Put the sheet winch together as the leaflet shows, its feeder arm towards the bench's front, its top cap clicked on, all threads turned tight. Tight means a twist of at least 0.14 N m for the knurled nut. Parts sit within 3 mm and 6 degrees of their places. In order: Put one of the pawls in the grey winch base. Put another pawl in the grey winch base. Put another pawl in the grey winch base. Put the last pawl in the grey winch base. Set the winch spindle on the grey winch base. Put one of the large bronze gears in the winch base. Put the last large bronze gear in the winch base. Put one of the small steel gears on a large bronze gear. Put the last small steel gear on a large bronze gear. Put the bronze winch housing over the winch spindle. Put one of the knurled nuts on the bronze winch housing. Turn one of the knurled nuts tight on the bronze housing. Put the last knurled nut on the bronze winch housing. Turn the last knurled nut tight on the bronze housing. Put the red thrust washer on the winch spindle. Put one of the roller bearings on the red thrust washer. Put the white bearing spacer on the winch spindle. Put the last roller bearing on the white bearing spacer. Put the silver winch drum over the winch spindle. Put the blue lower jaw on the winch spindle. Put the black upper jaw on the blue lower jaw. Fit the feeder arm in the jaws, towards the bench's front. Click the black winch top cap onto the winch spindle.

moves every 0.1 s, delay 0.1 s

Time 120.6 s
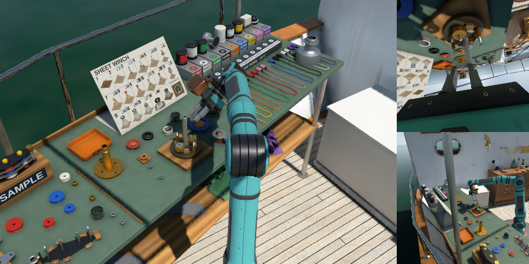C539 R493752581430561463547500412026

hold
hold
R499499498
R498499498
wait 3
R498508496
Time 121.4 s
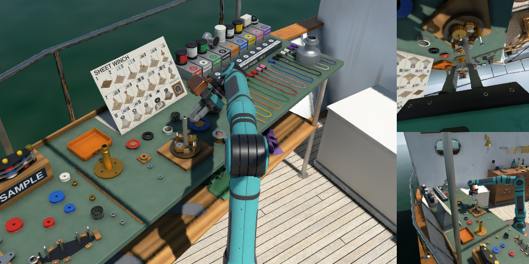C539 R493752581430561463547500412026

R496518493
R493530490
R493535490
R494533492
R496526494
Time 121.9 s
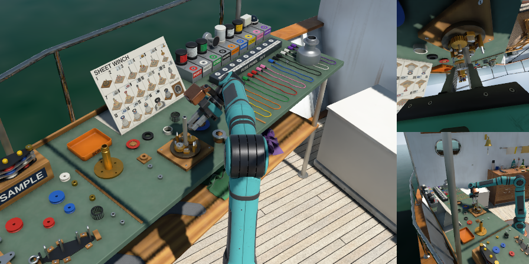C539 R491763578430561463547500412026

R498514496
hold
hold
R500499499
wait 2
R500502499
